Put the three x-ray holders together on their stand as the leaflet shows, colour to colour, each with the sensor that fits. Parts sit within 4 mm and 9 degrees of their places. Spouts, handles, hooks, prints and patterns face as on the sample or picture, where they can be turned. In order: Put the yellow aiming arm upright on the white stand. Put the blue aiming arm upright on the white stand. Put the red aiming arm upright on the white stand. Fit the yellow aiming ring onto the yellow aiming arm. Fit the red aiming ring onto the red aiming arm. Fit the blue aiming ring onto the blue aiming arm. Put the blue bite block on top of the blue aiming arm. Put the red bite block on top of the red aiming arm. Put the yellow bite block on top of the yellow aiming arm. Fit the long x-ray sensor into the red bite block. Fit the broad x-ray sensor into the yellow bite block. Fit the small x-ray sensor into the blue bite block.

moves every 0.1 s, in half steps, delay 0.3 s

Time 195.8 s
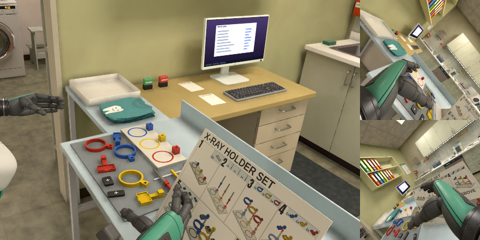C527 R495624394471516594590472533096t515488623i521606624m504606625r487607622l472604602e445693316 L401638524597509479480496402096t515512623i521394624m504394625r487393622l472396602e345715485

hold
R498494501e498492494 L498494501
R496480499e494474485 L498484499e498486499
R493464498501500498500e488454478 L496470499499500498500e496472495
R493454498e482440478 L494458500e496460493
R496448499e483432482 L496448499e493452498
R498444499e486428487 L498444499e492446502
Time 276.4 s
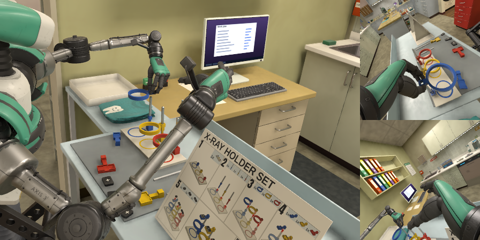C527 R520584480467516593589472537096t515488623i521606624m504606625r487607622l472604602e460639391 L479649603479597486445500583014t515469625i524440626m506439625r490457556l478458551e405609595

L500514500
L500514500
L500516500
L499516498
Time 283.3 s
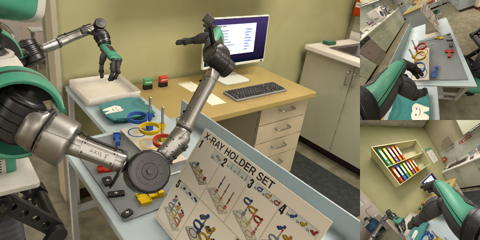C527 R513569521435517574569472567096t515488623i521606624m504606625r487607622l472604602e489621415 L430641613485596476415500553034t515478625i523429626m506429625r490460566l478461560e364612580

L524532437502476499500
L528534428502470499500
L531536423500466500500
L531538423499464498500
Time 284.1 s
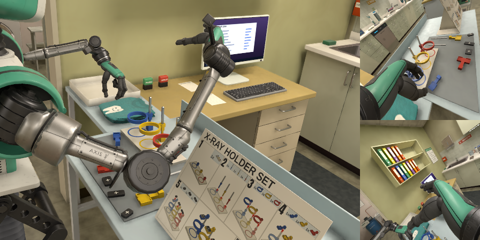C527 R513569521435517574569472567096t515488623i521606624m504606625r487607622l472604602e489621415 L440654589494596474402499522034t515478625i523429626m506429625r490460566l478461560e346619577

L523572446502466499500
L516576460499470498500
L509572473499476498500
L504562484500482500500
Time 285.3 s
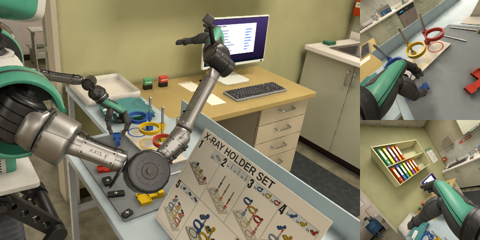C527 R513569521435517574569472567096t515488623i521606624m504606625r487607622l472604602e489621415 L448683571506597475402500478034t515478625i523429626m506429625r490460566l478461560e338625572

L500532500
L501538502
L500536500
L500528500
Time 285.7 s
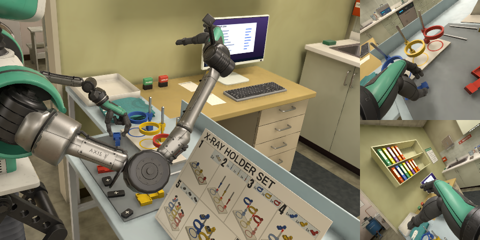C527 R513569521435517574569472567096t515488623i521606624m504606625r487607622l472604602e489621415 L448686571506597475402500478034t515478625i523429626m506429625r490460566l478461560e339626571

L500518500
L500512500
L498506501
hold
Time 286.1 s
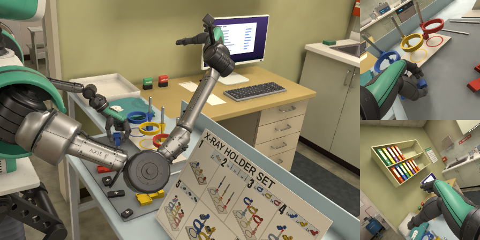C527 R513569521435517574569472567096t515488623i521606624m504606625r487607622l472604602e489621415 L448692571506597475402500479034t515478625i523429626m506429625r490460566l478461560e340629570

L500500500
hold
Lt500496500i500504500m500502501
Lt500494500i500506500m500504501
Lt499494500i500506500m500505500
Lt499495500i500506500m500506500
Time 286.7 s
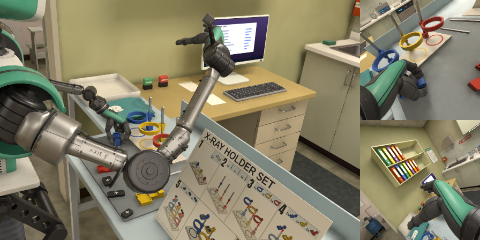C527 R513569521435517574569472567096t515488623i521606624m504606625r487607622l472604602e489621415 L448694571506597475402500478034t515478625i523429626m506429625r490460566l478461560e340630570

Lt500495500i500506500m500506500
Lt500495500i500506500m500506500
Lt500499500i500501500m500506500
Lt501494499i500504499m500503499
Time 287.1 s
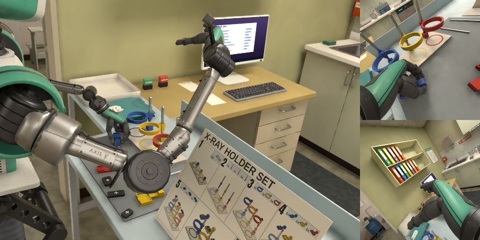C527 R513569521435517574569472567096t515488623i521606624m504606625r487607622l472604602e489621415 L448694571506597475402500478021t515471625i523436626m506434626r490460566l478461560e340630570

Lt502484495i499508497m500506497r500499498l500500498
Lt503474491i498512496m499510495r500500497l501500497
Lt503472489i498513495m499512494r500500497
Li497515495m499513494r500500497l501499497
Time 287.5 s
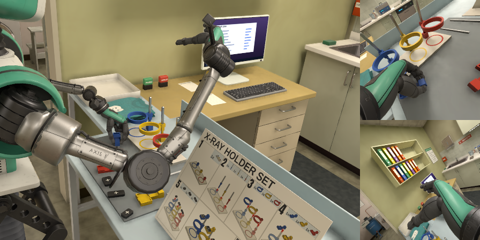C527 R513569521435517574569472567096t515488623i521606624m504606625r487607622l472604602e489621415 L448694571506597475402500478016t515470625i524439626m506439626r490460566l478461560e340630570

Lr500500497
Lr500500497l500500498
Lr500500497l500500498
L500496500
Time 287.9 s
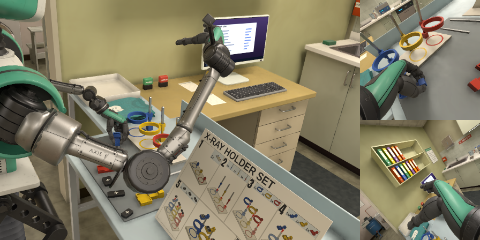C527 R513569521435517574569472567096t515488623i521606624m504606625r487607622l472604602e489621415 L448694571506597475402500478013t515468625i524440626m506439626r490460563l479461556e340630570

L500480500r500499497l500499498
L499460498500498500500
L502446493500488500500
L505442486501476502500r500499499l500499499
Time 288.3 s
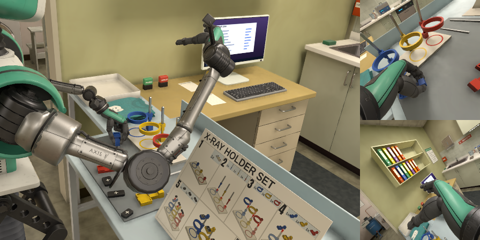C527 R513569521435517574569472567096t515488623i521606624m504606625r487607622l472604602e489621415 L448694571506597475402500478013t515468625i523440626m506439626r490460559l479460554e340630570

L506440486501468502500
L509440487501464502500
L511444493501462502500r500499499l500500499
L512446499502462499500
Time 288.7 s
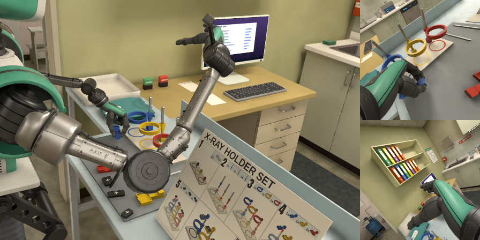C527 R513569521435517574569472567096t515488623i521606624m504606625r487607622l472604602e489621415 L449684569507597476405500470013t515468625i523440626m506439626r490459557l478459552e338626571

L515450502502462499500
L516454504500462500500
L517456508500462500500
L515460510501462502500
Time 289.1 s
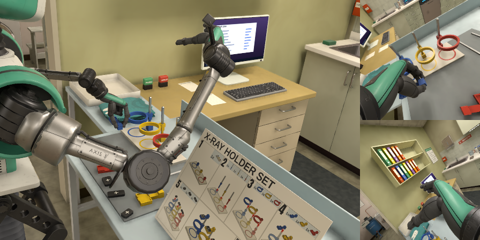C527 R513569521435517574569472567096t515488623i521606624m504606625r487607622l472604602e489621415 L451672568513597480416500446013t515468625i523440626m506439626r490458556l478458551e339626571

L518462512501462502500
L518464514500462500500
L519468516502462499500
L519470517502462501500
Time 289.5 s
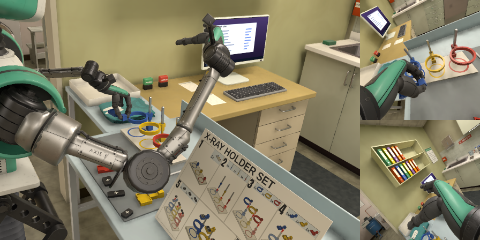C527 R513569521435517574569472567096t515488623i521606624m504606625r487607622l472604602e489621415 L454663570519597484435500424013t515468625i523440626m506439626r490458556l478458551e345631570

L520470521501464502500t502474490i498515494r499499500
L523472523500464500500e560504498
L523476523500462500500e560500498
L521476525502462499500
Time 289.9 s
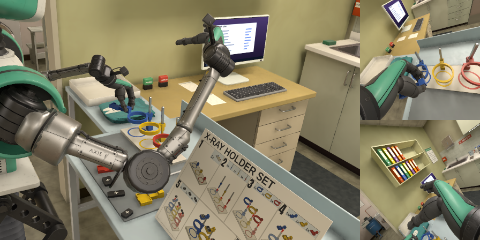C527 R513569521435517574569472567096t515488623i521606624m504606625r487607622l472604602e489621415 L458656574522597491458501409013t515468625i523440626m506439626r490458556l478458551e357635569

L521476525502462499500
L522478527500462500500
L524482529500462500500
L526486532500462500500
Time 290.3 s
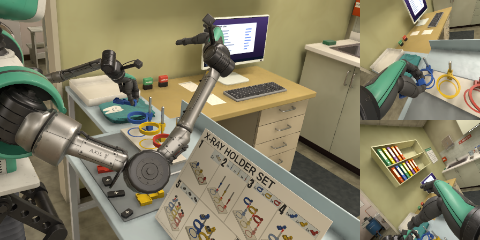C527 R513569521435517574569472567096t515488623i521606624m504606625r487607622l472604602e489621415 L463650579524597497485501401013t514468625i523440626m506439626r490457556l478458551e369636568

L524488535500464500500
L524490535502464499500
L527494538502462499500
L528498540501462498500
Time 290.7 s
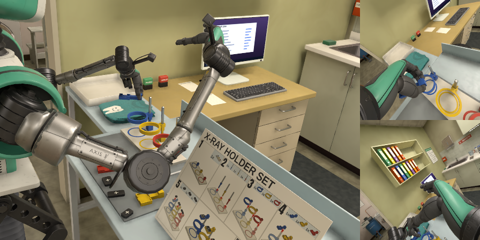C527 R513569521435517574569472567096t515488623i521606624m504606625r487607622l472604602e489621415 L468647586525597504513500401013t514468625i523440626m506439626r489457556l478458551e382635566

L525502539499466498500
L520508536500472500500
L514510529502478499500
L510510522501484498500
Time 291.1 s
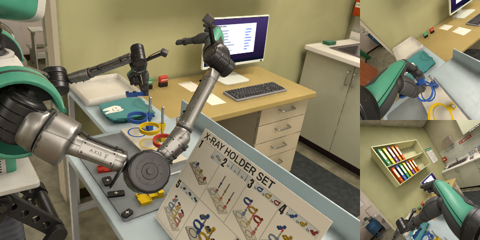C527 R513569521435517574569472567096t515488623i521606624m504606625r487607622l472604602e489621415 L474645594524597510539500408013t514468625i523440626m506439626r489457556l478458551e393631563

L505506511501490498500
L501502504
hold
hold
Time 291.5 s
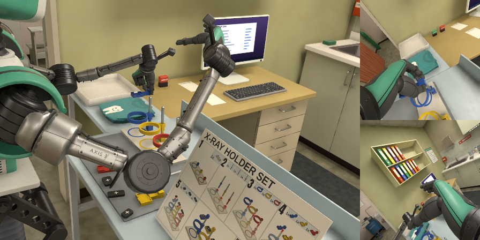C527 R513569521435517574569472567096t515488623i521606624m504606625r487607622l472604602e489621415 L477647601522597514555500416013t514468625i523440626m506439626r489457556l478458551e400628560

L498504499502498501500
L497510497502494501500
L499514496
L500514500
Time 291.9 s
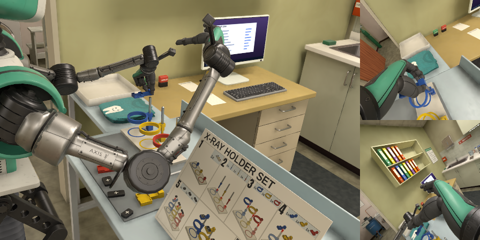C527 R513569521435517574569472567096t515488623i521606624m504606625r487607622l472604602e489621415 L477648602522596515556500417013t514468625i523440626m506439626r489457556l478458551e401627560

L500516500
L499516502
L499516502
L499516504
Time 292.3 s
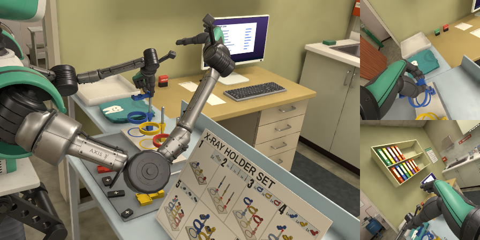C527 R513569521435516574569472567096t515488623i521606624m504606625r487607622l472604602e489621415 L477650601521596517558501419013t514468625i523440626m506439626r489457556l478458551e401628559

L501520504
L501522504e497500503
L501520504
L499516504
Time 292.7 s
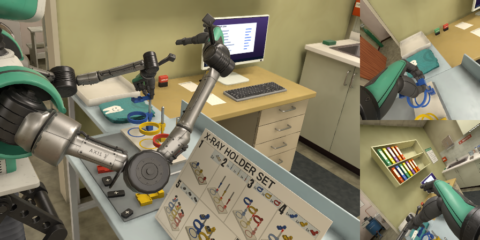C527 R513569521435517574569472567096t515488623i521606624m504606625r487607622l472604602e489621415 L477653602522596517558501419013t514468625i523440626m506439626r489457556l478458551e401629559

hold
L500516500
hold
hold
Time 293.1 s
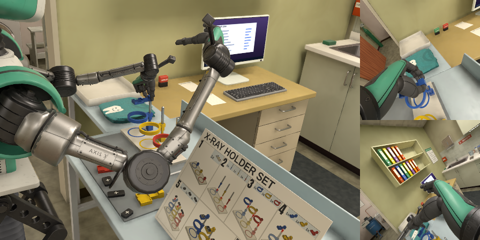C527 R513569521435516574569472567096t515488623i521606624m504606625r487607622l472604602e489621415 L477655603522596517558501419013t514468625i523440626m506439625r489457556l478458551e400629559

L500508500t502480493i499511496m500509496
L499500498t501493498i500504499m500503499
L500500500500500500500t500501500i500499500m500499500
L500496500t500501500
L500480500t500501500i499498500m500498500
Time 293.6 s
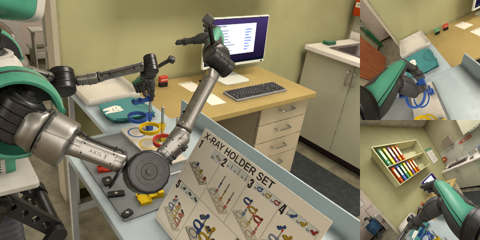C527 R513569521435516574569472567096t515488623i521606624m504606625r487607622l472604602e489621415 L477655602522596517558501419014t515468625i524440626m506439625r489457556l478458551e400629559

L499460496500502500500t500501500i499498500m500498500
L491454484501514504500t500504500i500494500m500495500r500501501l500501501
L484462471502524508500t500508500i500491500m500492500r500500503e473494524
L479478462503528510500t500506500r500501504l501502505e456470550
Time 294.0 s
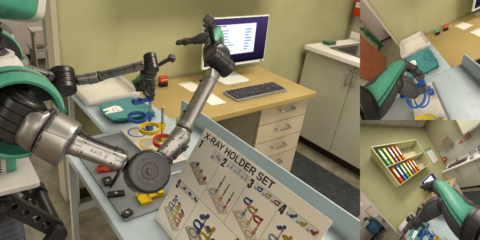C527 R513569521435517574569472567096t515488623i521606624m504606625r487607622l472604602e489621415 L477653602522596517558501419018t514471625i523438626m506437626r489457556l478458551e400629559

L474492457503528510500l501501504e448460554
L467502455501530512500r500502506e450468543
L467504449501534512500l501500502e452484530
L466510445502536514500r500502503e456498522
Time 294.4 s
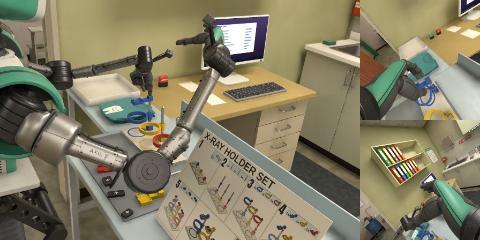C527 R513569521435516574569472567096t515488623i521606624m504606625r487607622l472604602e489621415 L474646596520597516544506410033t514477625i523429626m506429626r490458560l478460554e395626565

L468512444502538514500r500500502l500500502
L471512448502538514500l500500502
L472514450501538512500
L470516452503538512500l501500502
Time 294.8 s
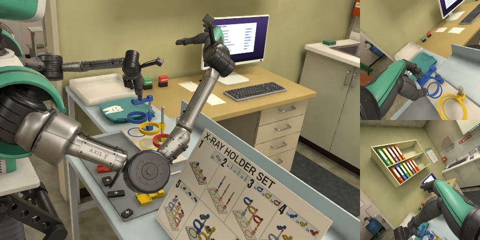C527 R513569521435516574569472567096t515488623i521606624m504606625r487607622l472604602e489621415 L467648585514598514520511403034t514478625i523429626m506429626r490460565l479461557e385622572

L470518452503538512500
L472516452504536513500
L474520451502536514500
L475520453501536512500
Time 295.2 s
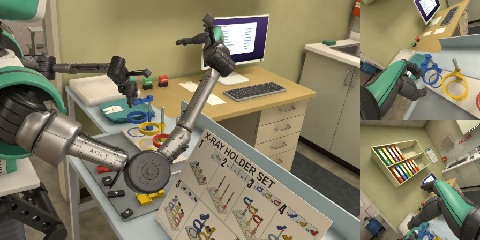C527 R513569521435517574569472567096t515488623i521606624m504606625r487607622l472604602e489621415 L460651574509599513491514401034t514478625i523429626m506429626r490459566l479461559e377623575

L473522456503538512500e467490509
L473524456504538513500
L473524456504538513500
L473528454502536514500
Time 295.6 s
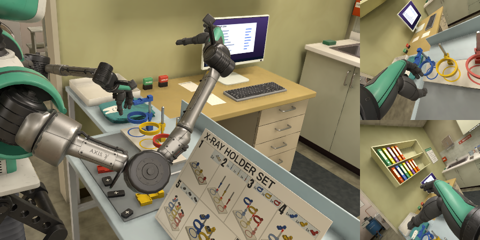C527 R513569521435516574569472567096t515488623i521606624m504606625r487607622l472604602e489621415 L455655564503599514464514408034t514478625i523429626m506429626r490459566l479461560e371623576

L475530453501536512500
L475534455503538512500
L475536455503538512500
L480540456503536512500
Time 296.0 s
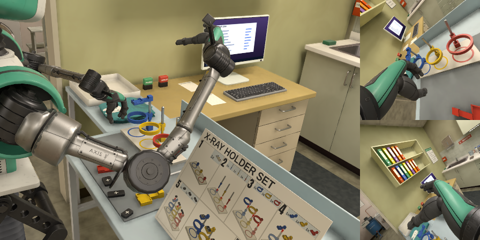C527 R513569521435517574569472567096t515488623i521606624m504606625r487607622l472604602e489621415 L449661554498599516439511422034t514478625i523429626m506429626r490459566l479461560e366622577

L484546457501536512500
L483552461501536512500
L481552468503532512500
L481550476503526510500
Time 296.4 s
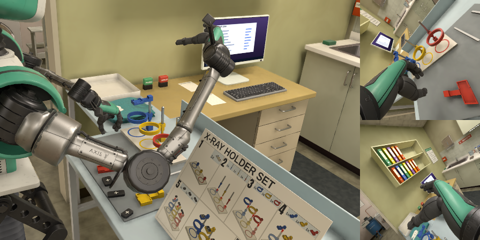C527 R513569521435517574569472567096t515488623i521606624m504606625r487607622l472604602e489621415 L444669545494598520419507441034t514478625i523429626m506429626r490459566l479461560e362623576

L484542486502520506500
L490532492501514504500
hold
hold
